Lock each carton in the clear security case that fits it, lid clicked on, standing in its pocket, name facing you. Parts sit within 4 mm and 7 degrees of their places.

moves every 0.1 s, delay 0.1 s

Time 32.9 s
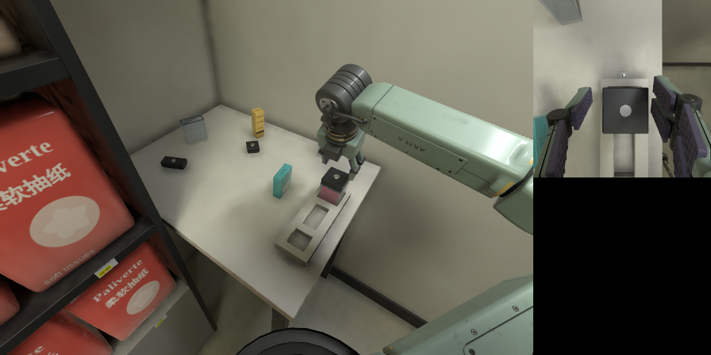C545 R545607363524591533581500441065e587559273 E518545

R500500500500500500460
R500500500500500500460
R500500500500500500460
R500500500500500500460
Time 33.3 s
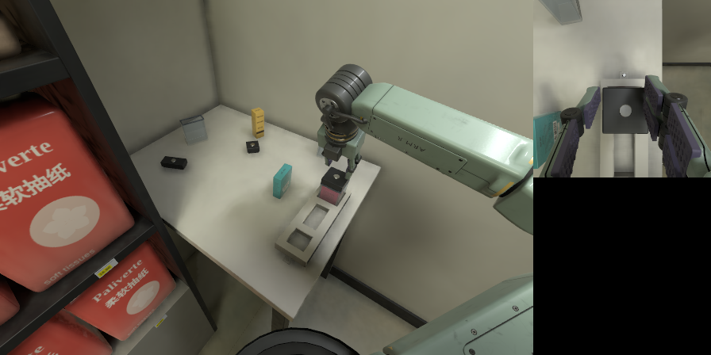C545 R545607363524591533581500441035e587559273 E518545

R500500500500500500465
hold
hold
hold
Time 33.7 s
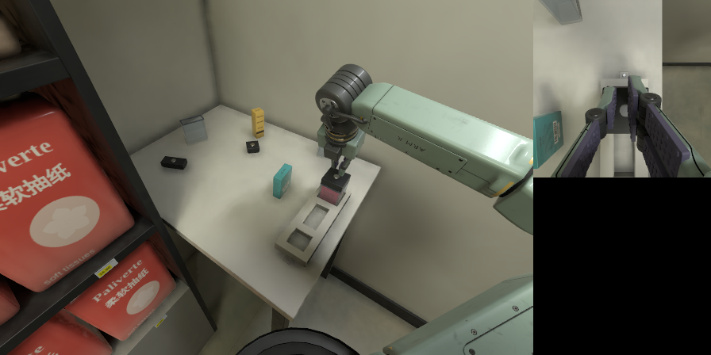C545 R545607363524591533581500441000e587559273 E518545

hold
hold
R500502500
R500506500
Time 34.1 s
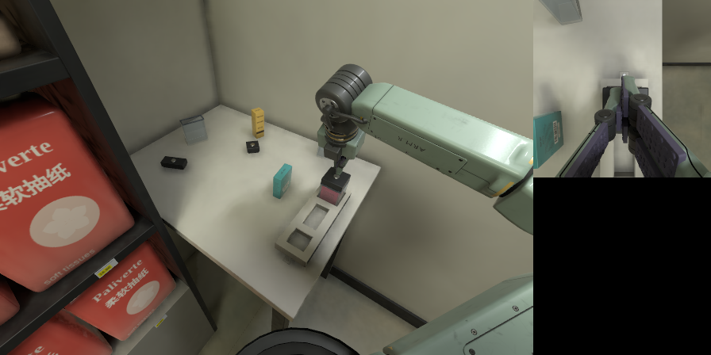C545 R545607363524591533581500441000e587560273 E518545

R500507500
R500505500
R500503500
hold
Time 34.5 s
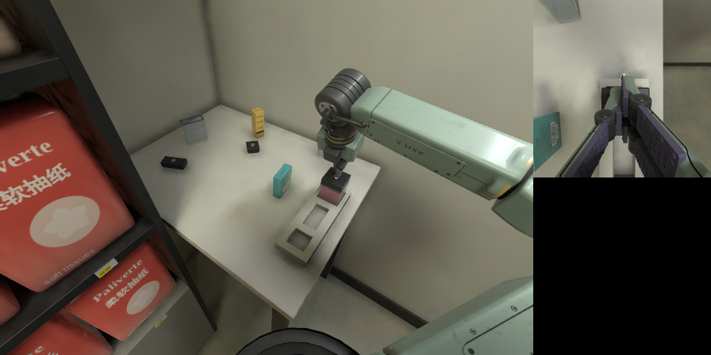C545 R545609363524591533581500441000e587560273 E518545

hold
R500507500
R500511500
R500514500
R500516500
R500516500
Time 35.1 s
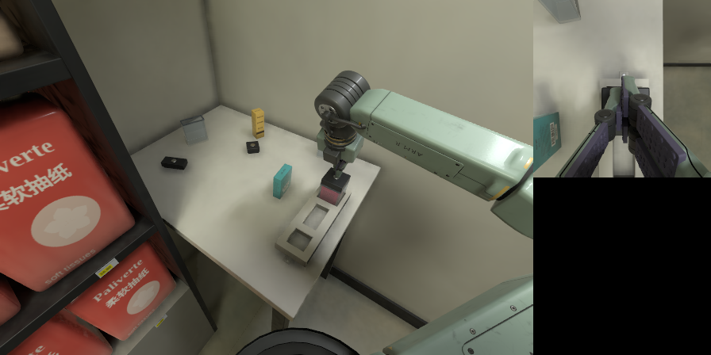C545 R545609364525591533581500441000e587561274 E518545

hold
R500512501
R500508501
R500505500
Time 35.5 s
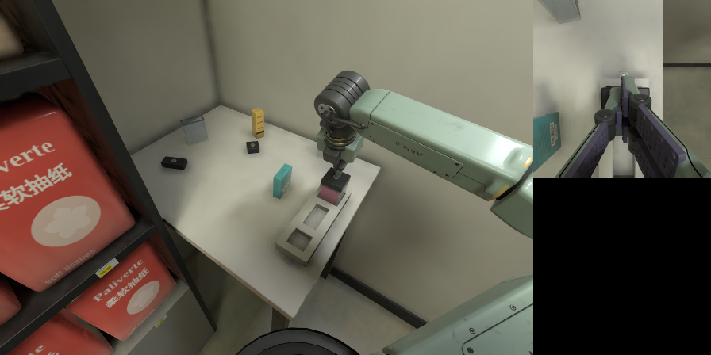C545 R545609363524591532581500441000e587560273 E518545

R500503500
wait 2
R500499500
R500495500
hold
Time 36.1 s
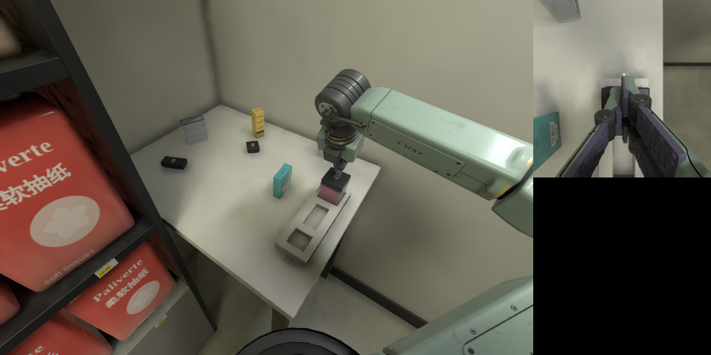C545 R545608363524592532581500441000e587560273 E518545

R500497500
hold
hold
R500500500500500500540
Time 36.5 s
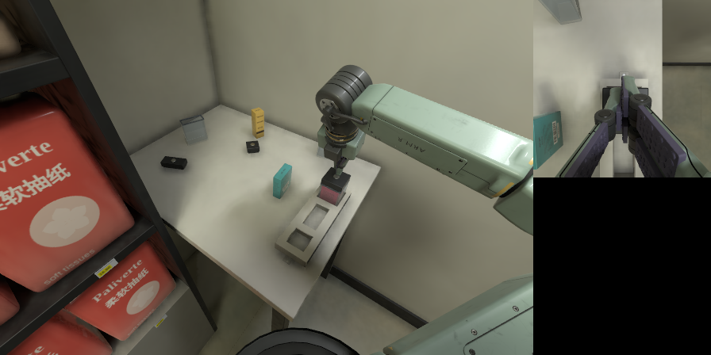C545 R545607363524591533581500441000e587559273 E518545

R500500500500500500540
R500500500500500500540
R500501500500500500540
R500501500500500500540
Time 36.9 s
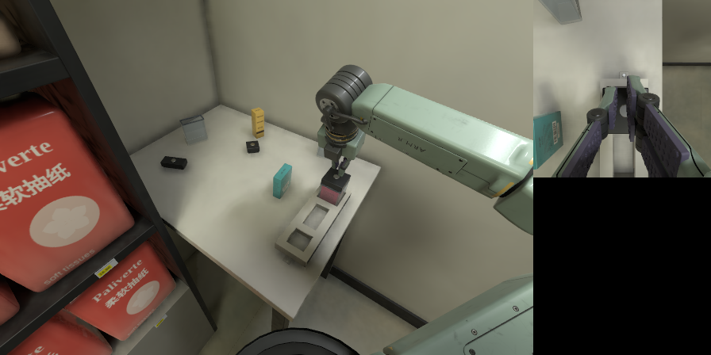C545 R545607363524591533581500441019e587559273 E518545

R500500500500500500540
R500500500500500500540
hold
hold
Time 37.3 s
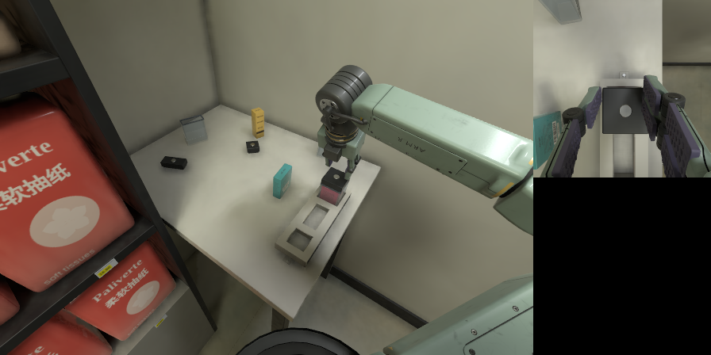C545 R545607363524591533581500441054e587559273 E518545

hold
hold
hold
R499500499
R497503491
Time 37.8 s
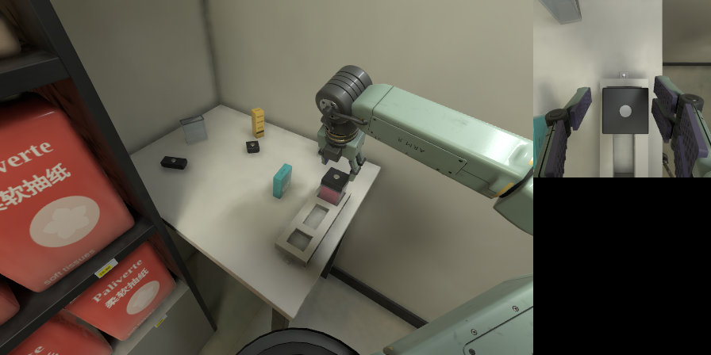C545 R545607363524591533581500441067e587559273 E518545

R494507485
R495513488
R498516495
R500513499
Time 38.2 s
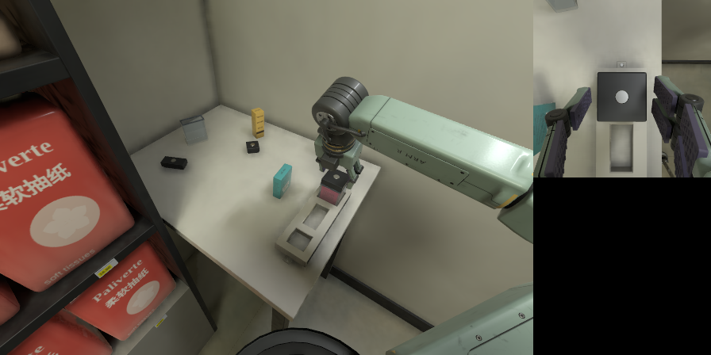C545 R544612359524591533581500441067e588561270 E518545

hold
hold
hold
R500500500500500500485
hold
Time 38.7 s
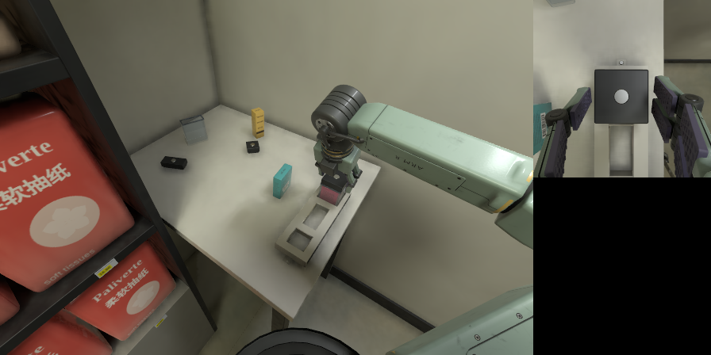C545 R544613359524591533581500441067e588562270 E518545

hold
hold
hold
hold
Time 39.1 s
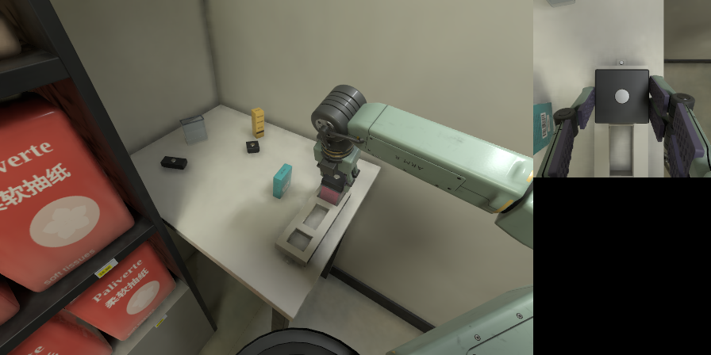C545 R544613359524591533581500441057e588562270 E518545

R500500500500500500494
R500498501
R501496501
R501497502
hold
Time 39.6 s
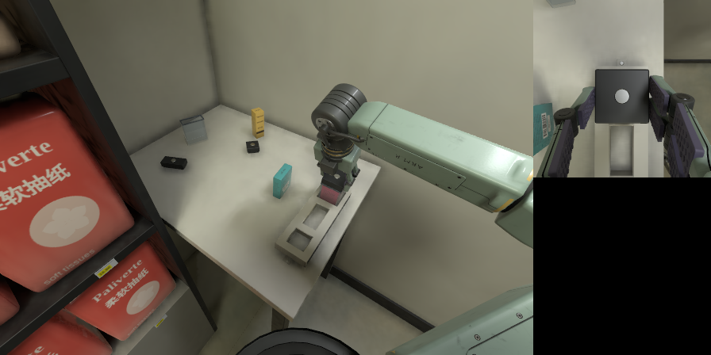C545 R544612359524592533581500441056e588561270 E518545

R500501501
R500502500
hold
hold
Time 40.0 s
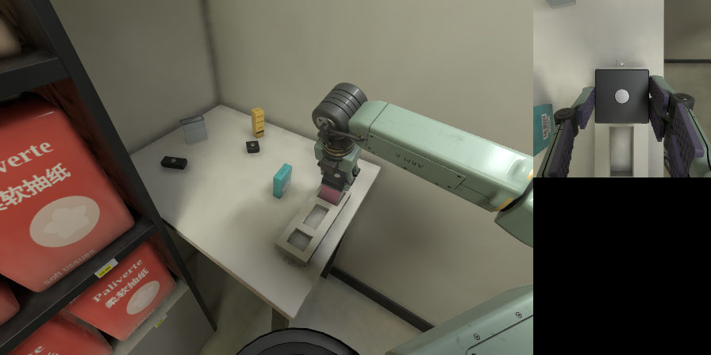C545 R544613359524592533581500441056e588562271 E518545

hold
R500500500500500500538
hold
hold
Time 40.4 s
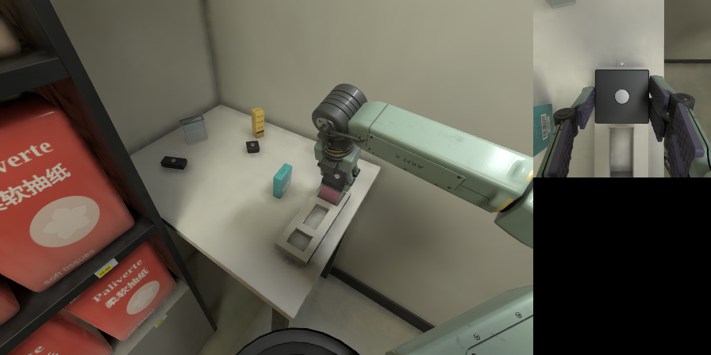C545 R544613359524592533581500441065e588562271 E518545

hold
hold
hold
hold
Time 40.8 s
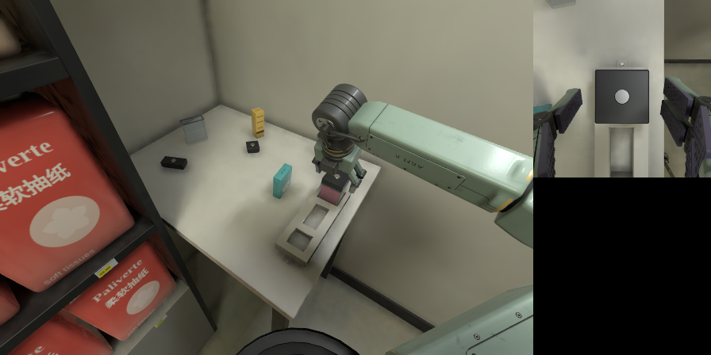C545 R544613359524592533581500441095e588562271 E518545

hold
R500494500
R500483500
R492476506500498500500
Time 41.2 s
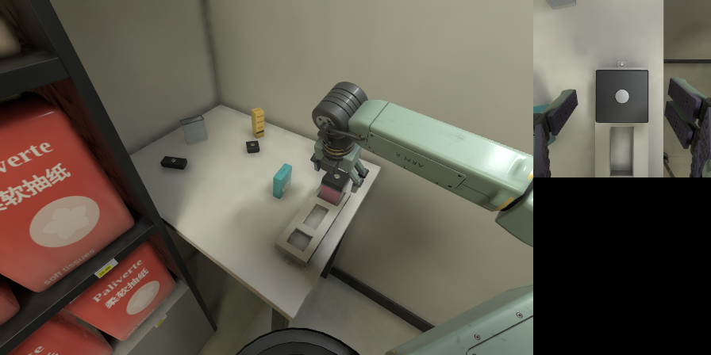C545 R544609359524591533581500441095e588560270 E518545

R476477516500494500500
R463483525500491500500
R457489529501489499500
R454493530501487499500
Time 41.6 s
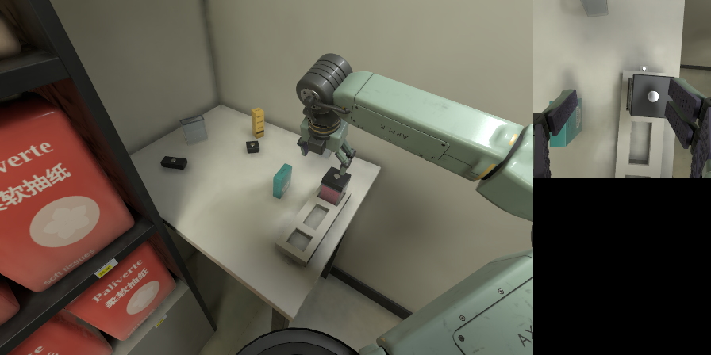C545 R531602368520591535587500451095e581556283 E518545

R454495530501487500500e479501538
R454496530502486500500
R455498530502485500500
R453498530502483500500
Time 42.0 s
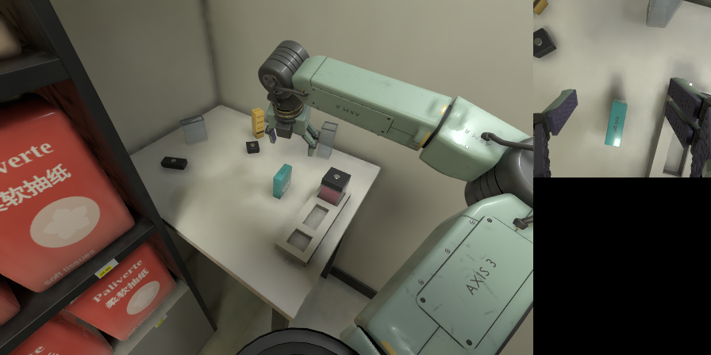C545 R509601383512591540596500472095e571556299 E518545

R454498530501483500500
R454499530501483500500
R454500530502483500500
R454500530502483501500
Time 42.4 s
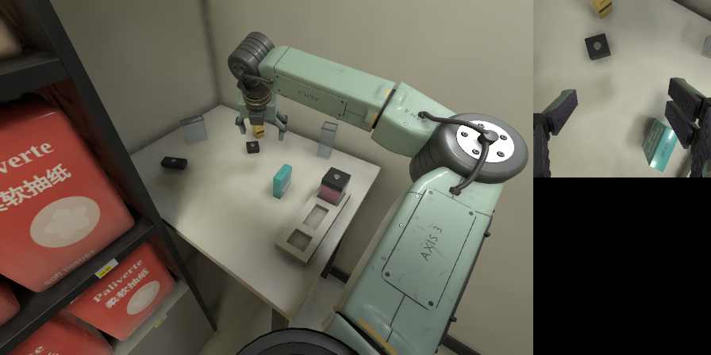C545 R489601396502590543600499497095e559558312 E518545

R454500530502483501500
R455501529502484501500
R455501530502484501500
R454502531502484500500
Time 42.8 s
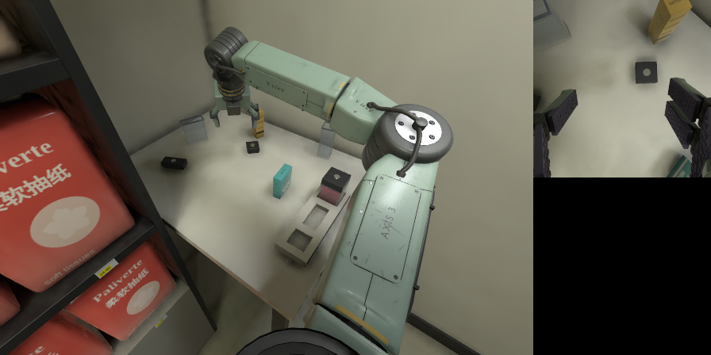C545 R470601408490590543598500521095e545561322 E518545

R453503531502484500500
R454504530502485501500
R455504530502487501500
R456505530502488501500
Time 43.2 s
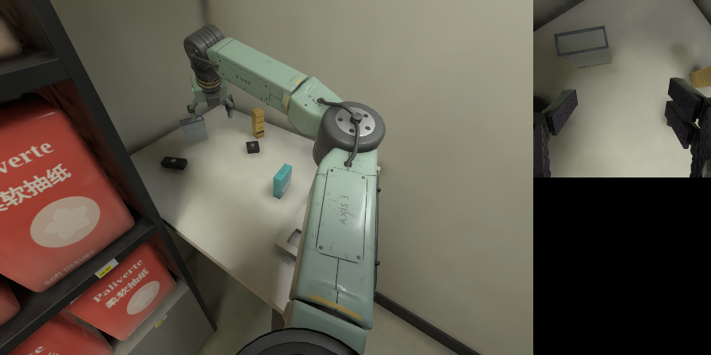C545 R453602419482589542592500538095e526565330 E518545

R456506530502489501500
R464506525501492501500
R474505518501495500500
R486502511
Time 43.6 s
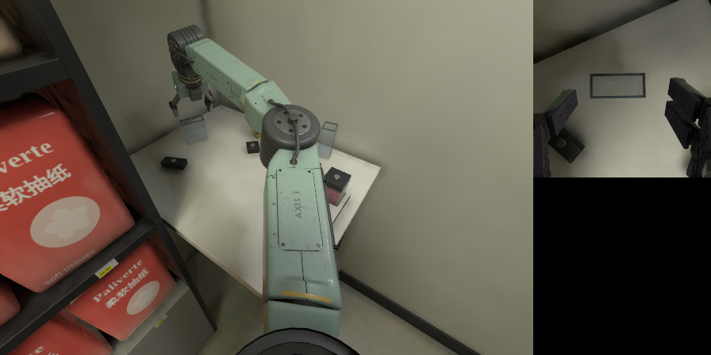C545 R437604429477589540587501550095e504568334 E518545

hold
hold
hold
hold
